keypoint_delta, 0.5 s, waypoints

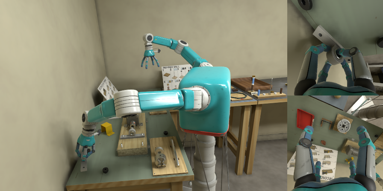R 30 262 1445, 0 100 0, -41 0 -91, 126, tips 0 -73 123, 72 0 123, 0 72 123, -72 0 123. L -355 569 757, -33 94 -11, 90 34 27, 9, tips 0 15 121, 24 0 123, 0 -8 122, -24 0 123. Base. Camera 634, -3 33 94, 100 8 0

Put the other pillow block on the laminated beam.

R500500500m500500500r500500500 L604463566515498466545504452t500489494i479500490m500520486r522500489 B500500500
